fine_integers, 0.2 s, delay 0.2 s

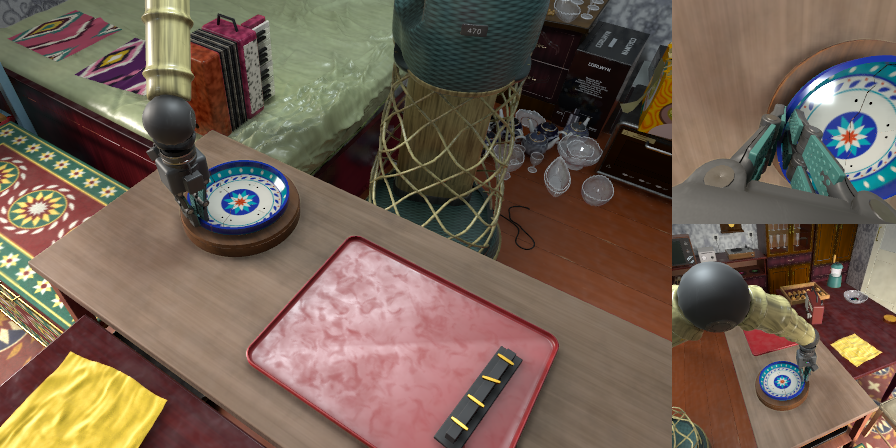R 718 -532 70, -1 0 -100, -76 65 1, 9. Camera 1400 -120 829, -67 -12 -73, -18 98 1
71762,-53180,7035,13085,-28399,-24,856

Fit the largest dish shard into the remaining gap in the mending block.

71701,-53102,7051,13081,-28405,-27,2574
